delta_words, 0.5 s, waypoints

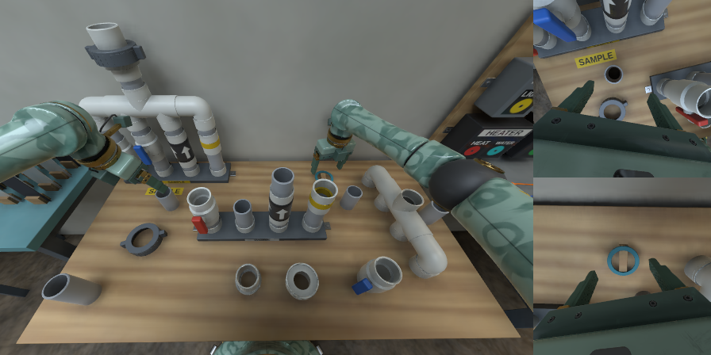R 213 493 457, -2 100 0, 97 2 25, 91. L -311 386 309, 12 96 24, 90 -1 -43, 94. Base. Head 0 50. Camera 1273, 0 77 64, 100 0 0

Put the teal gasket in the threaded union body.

R right 1 down 42 near 3 tipaway 0 L right 0 B500500500
